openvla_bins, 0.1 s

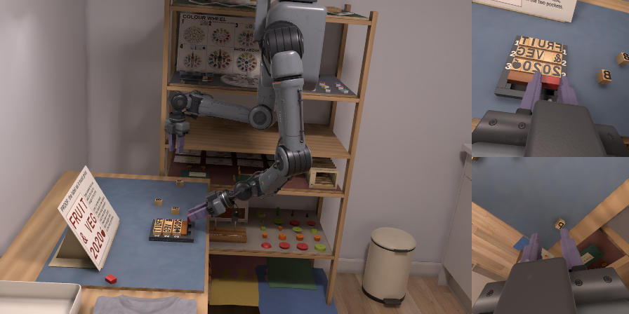R -248 -33 2188, -7 94 33, -81 -25 53, 33. L -157 209 1901, -90 42 12, -4 -34 94, 29. Base. Camera 920, 8 -94 -33

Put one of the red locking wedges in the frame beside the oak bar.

128 128 128 128 128 128 89 128 131 129 128 128 128 56 128 128 128
